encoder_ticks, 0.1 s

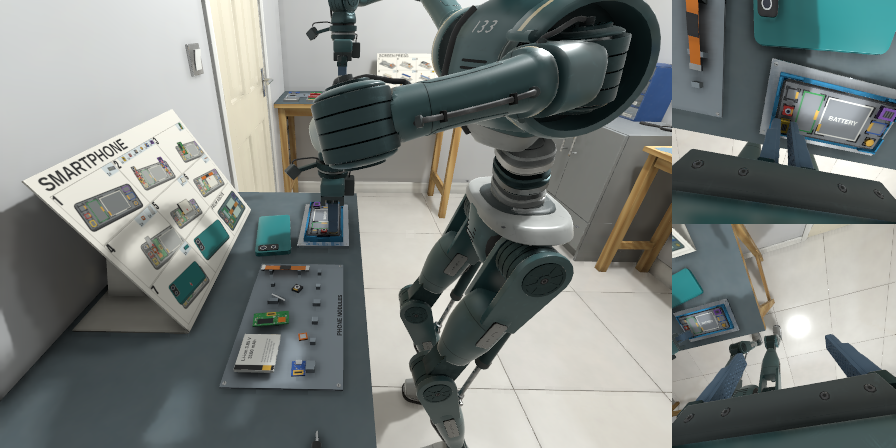R joints -22 124 30 122 119 -78 44, 359 -289 1131, 0 0 -100, 0 -100 0, 110. L joints 82 24 -105 108 -104 75 87, 373 55 893, 0 0 -100, 1 -100 0, 11. Torso joints 458. Base. Camera 347 716 1280, 3 -86 -50, -100 -3 0
1798,3458,2393,3431,3403,1165,2545,110,2976,2327,848,3278,869,2901,3040,11,458,0,0,2048

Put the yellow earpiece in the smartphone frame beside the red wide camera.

1798,3458,2394,3431,3404,1165,2545,110,2975,2327,849,3276,872,2900,3039,9,458,0,0,2048
